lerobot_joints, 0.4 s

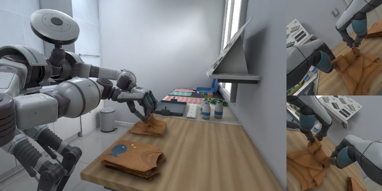R joints 105 55 -80 135 14 -74 72, 706 -109 96, 47 0 -88, 86 22 46, 0, tips 22 46 153, 31 65 156, 6 63 154. L joints 113 48 -88 129 18 -61 68, 720 17 96, 46 -12 -88, -77 44 -46, 0, tips 22 -51 151, 27 -71 155, 7 -68 153. Torso joints 286. Base. Camera 816 -887 358, -15 97 -19, 99 15 1
{"right_j1.pos": 105.4, "right_j2.pos": 54.6, "right_j3.pos": -79.8, "right_j4.pos": 135.0, "right_j5.pos": 14.4, "right_j6.pos": -74.2, "right_j7.pos": 71.7, "right_grip.pos": 0, "right_thumb_x.pos": 21.6, "right_thumb_y.pos": 46.2, "right_thumb_z.pos": 153.3, "right_index_x.pos": 31.2, "right_index_y.pos": 65.3, "right_index_z.pos": 155.6, "right_middle_x.pos": 6.2, "right_middle_y.pos": 62.8, "right_middle_z.pos": 153.6, "left_j1.pos": 113.2, "left_j2.pos": 48.1, "left_j3.pos": -87.7, "left_j4.pos": 129.4, "left_j5.pos": 18.0, "left_j6.pos": -61.1, "left_j7.pos": 68.4, "left_grip.pos": 0, "left_thumb_x.pos": 22.2, "left_thumb_y.pos": -50.9, "left_thumb_z.pos": 151.5, "left_index_x.pos": 27.4, "left_index_y.pos": -71.1, "left_index_z.pos": 154.7, "left_middle_x.pos": 6.6, "left_middle_y.pos": -67.8, "left_middle_z.pos": 153.4, "t1.pos": 285.8, "forward.pos": 0.0, "left.pos": 0.0, "turn_left.pos": 0.0}

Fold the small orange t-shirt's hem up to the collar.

{"right_j1.pos": 111.3, "right_j2.pos": 53.4, "right_j3.pos": -77.5, "right_j4.pos": 128.9, "right_j5.pos": 27.6, "right_j6.pos": -71.9, "right_j7.pos": 66.9, "right_grip.pos": 0, "right_thumb_x.pos": 25.7, "right_thumb_y.pos": 80.5, "right_thumb_z.pos": 138.0, "right_index_x.pos": 28.0, "right_index_y.pos": 39.7, "right_index_z.pos": 143.5, "right_middle_x.pos": 6.8, "right_middle_y.pos": 53.3, "right_middle_z.pos": 148.6, "left_j1.pos": 119.1, "left_j2.pos": 45.8, "left_j3.pos": -85.9, "left_j4.pos": 122.8, "left_j5.pos": 32.3, "left_j6.pos": -59.2, "left_j7.pos": 62.4, "left_grip.pos": 0, "left_thumb_x.pos": 25.4, "left_thumb_y.pos": -78.6, "left_thumb_z.pos": 138.6, "left_index_x.pos": 28.7, "left_index_y.pos": -47.8, "left_index_z.pos": 144.8, "left_middle_x.pos": 7.0, "left_middle_y.pos": -58.0, "left_middle_z.pos": 148.6, "t1.pos": 285.0, "forward.pos": 0.0, "left.pos": -0.1, "turn_left.pos": 0.0}
